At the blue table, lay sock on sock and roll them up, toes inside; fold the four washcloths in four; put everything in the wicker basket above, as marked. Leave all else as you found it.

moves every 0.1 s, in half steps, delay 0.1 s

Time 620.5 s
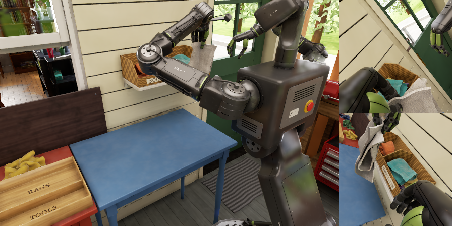C527 R588574568479598504404479521028t515525624i521568625m504568625r488568621l473570609e683572545 L541558539502596527492527404001t513459623i516442626m504444626r487450622l473450609e483551460

L504542469497526502500r500502500
L503542472497526502500
L503544475498526501500
L501546476497526499500
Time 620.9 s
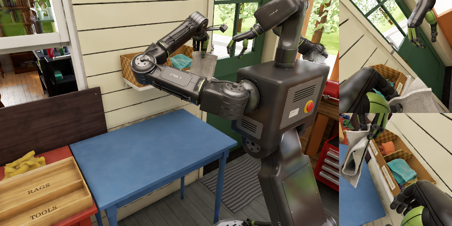C527 R588574567479598504404479520028t515525624i521568625m504568625r488568621l473570609e683572545 L542568533506597524472524407001t513459623i516442626m504444626r487451622l473450609e478558456

L499550477496526500500
L499550477497526502500
L497550481498526501500
L496552483498526501500
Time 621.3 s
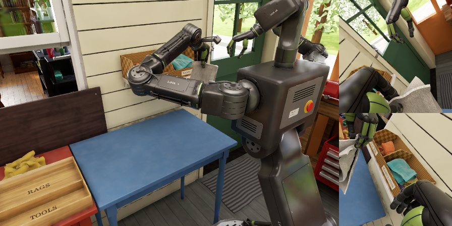C527 R588574568479598504404479521028t515525624i521568625m504568625r488568621l473570609e683572545 L542579528510597520454522414001t514459623i516442626m504444626r487451622l473450609e474567452

L496552486497526502500
L494550487497526502500
L494548490497524502500
L494546490498522501500
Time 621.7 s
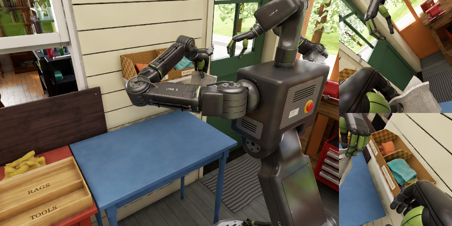C527 R588574568479598504404479521028t515525624i521568625m504568625r488568621l473570609e683572545 L541591525512598516438520424001t515459623i516442626m504444626r487451622l473450609e473576449

L495542492498520501500
L495540492498518501500e500520493
L496536493498516501500
L496532493498514501500
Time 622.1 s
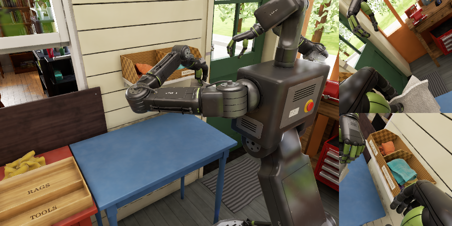C527 R588574567479598504404479520028t515525624i521568625m504568625r488568621l473570609e683572545 L540600524514598512427519434001t515459623i516442626m504445626r487451622l473450609e473583447

L496530493498514501500
L497522495501512502500
L497518495500508500500
L498514497500506500500
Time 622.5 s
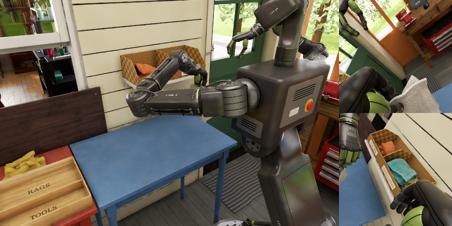C527 R588574568479598504404479521028t515525624i521568625m504568625r488568621l473570609e683571545 L540606523514598511421518441001t516459623i516442626m504445626r487451622l473450609e473586446

L498510497498504501500
L498504497
L499500498500502500500
hold
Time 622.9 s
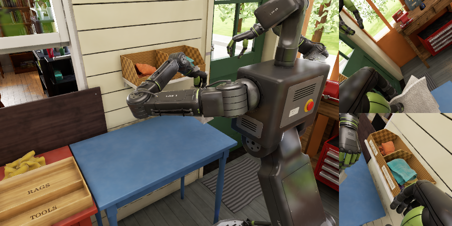C527 R588574568479598504404479521028t515525624i521568625m504568625r488568621l473570609e683571545 L539609523514599509420517443001t516459624i516442626m504445626r487451622l473450609e473588446

hold
L500498496
hold
hold
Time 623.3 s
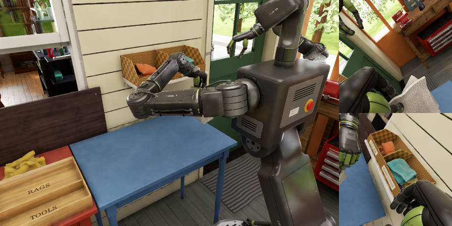C527 R588574568479598504404479521028t515525624i521568625m504568625r488568621l473570609e683571545 L539609523514599509419517444001t516459624i516442626m504445626r487452622l473450609e473588446

hold
hold
hold
hold
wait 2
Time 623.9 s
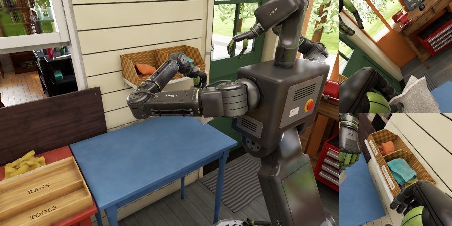C527 R588574568479598504404479521028t515525624i521568625m504568625r488568621l473570609e683571545 L539609523514598509419517444001t516459624i516442626m504445626r487452622l473450609e473588446

L501498497
L501500497
L501506497
L500512496502500499500
L498516497
L498522497502502499500
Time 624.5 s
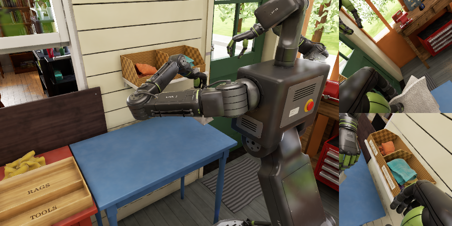C527 R588574568479598504404479521028t515525624i521568625m504568625r488568621l473570609e683571545 L539611523515598510419518444001t516459623i516442626m504445626r487452622l473450609e473589446

L496526498
L495530496503502498500
L494534494
L493540493502502496500
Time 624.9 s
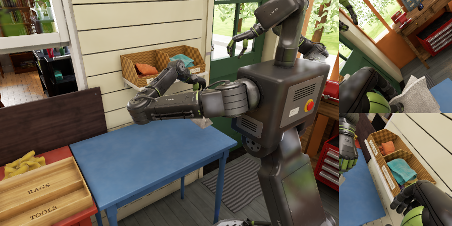C527 R588574568479598504404479521028t515525624i521568625m504568625r488568621l473570609e683571545 L538618523516598511419520445001t516459623i516442626m504445626r487452622l473450609e474594443

L493542493502502496500t503472486
L491544494502502496500
L490544492505502497500
L485542488506500494500e497520473
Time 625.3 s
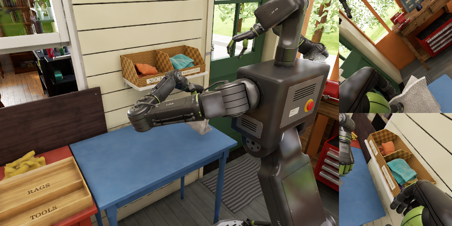C527 R588574567479598504404479521028t515525624i521568625m504568625r488568621l473570609e683571545 L537627522519597513419523447001t516459623i516442626m504445626r487451622l473450609e474598440

L481540486507500493500
L477538482507500493500
L473536479508500490500
L469538477508500490500
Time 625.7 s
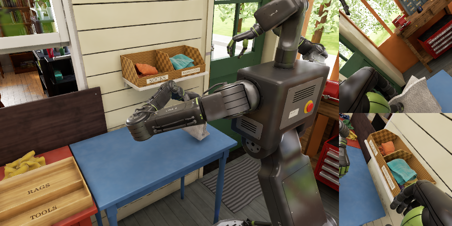C527 R588574567479598504404479521028t515525624i521568625m504568625r488568621l473570609e683572545 L533636519525595518420530448001t516459623i516442626m504445626r487451622l473450609e474603432

L466536477508500490500
L466534477506500491500
L469532477507500493500
L469532477507500493500
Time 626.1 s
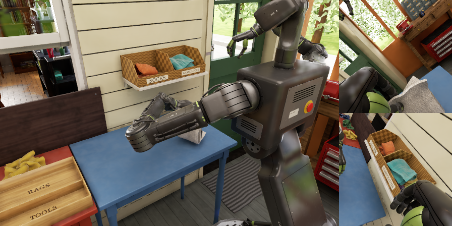C527 R588574567479598504404479521028t515525624i521568625m504568625r488568621l473570609e683572545 L526644515531592523423539450000t516459623i516442626m504445626r487451622l473450609e475608422

L469532477506500491500
L467532478505500492500
L468530475506498494500
L468530475507498493500
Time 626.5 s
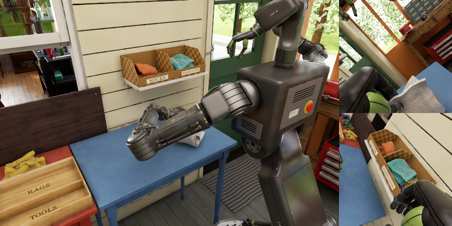C527 R588574567479598504404479521028t515525624i521568625m504568625r488568621l473570609e683572545 L519651511537589527425546452000t516458623i516442626m504445626r487451622l473450609e476611415

L468532475507500493500
L469532477505500492500e508508486
L469532477505500492500
L467532478506500494500
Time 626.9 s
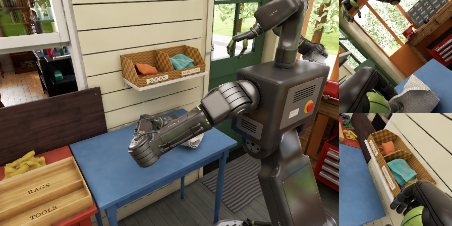C527 R588574567479598504404479520028t515525624i521568625m504568625r488568621l473570609e683572545 L511659505542585532429553454000t516458623i516441627m504444626r487451622l473450609e479614410

L469532477506500494500
L472530478506500494500
L473530479506498494500
L475530483504498495500
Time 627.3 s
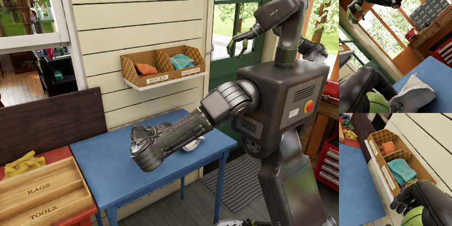C527 R588574567479598504404479521028t515525624i521568625m504568625r488568621l473570609e683572545 L505665502545582536431558456000t516458623i516441627m504444626r487451622l473450609e481617408

L479526485502500496500
L482522487
L487520487502500499500
L489516490
